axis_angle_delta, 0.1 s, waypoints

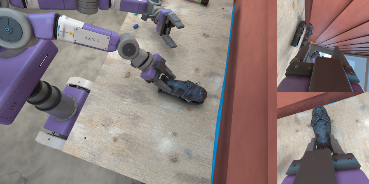R 674 154 76, 70 -3 -71, -7 -100 -2, 49. L 652 335 138, 64 -76 11, 11 24 96, 80. Camera 682 -138 622, -19 37 -91, 95 31 -7

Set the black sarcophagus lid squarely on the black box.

right position: 0.0 0.0 -0.3; rotation: -0.88 -0.46 -0.07 1.1; gripper: 4.0
left position: 0.0 0.0 0.1; rotation: 0.93 -0.04 -0.37 0.5
